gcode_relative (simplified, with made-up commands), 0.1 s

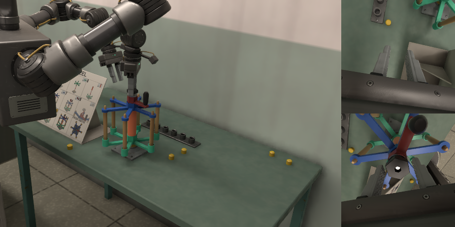R 444 -130 272, 0 0 -100, -61 -79 0, 52. L 511 131 227, 13 -39 -91, -95 -30 0, 29. Base. Camera -204 -1303 766, 53 75 -40, 83 -56 6

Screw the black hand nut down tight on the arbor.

T1 G91 G1 X0.0 Y0.0 Z0.0 A0.0 B0.1 C11.4 S52.1
